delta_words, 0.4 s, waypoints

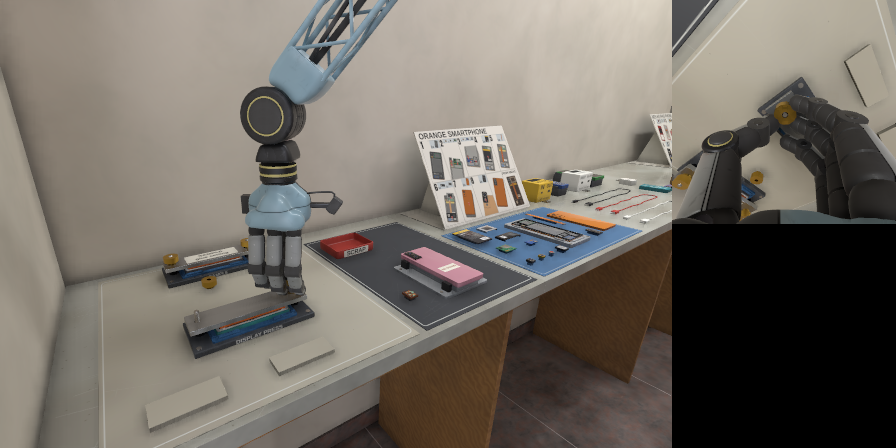R -93 300 566, 0 100 -1, -13 -1 -99, 12, tips 0 -18 174, 30 15 177, 0 17 178, -30 5 173. Base. Camera 358, 0 33 94, 100 1 0

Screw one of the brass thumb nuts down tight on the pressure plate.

R right 6 up 1 away 8 cw 49 close 12t500519492i500489496m500487496r500501501 B500500500
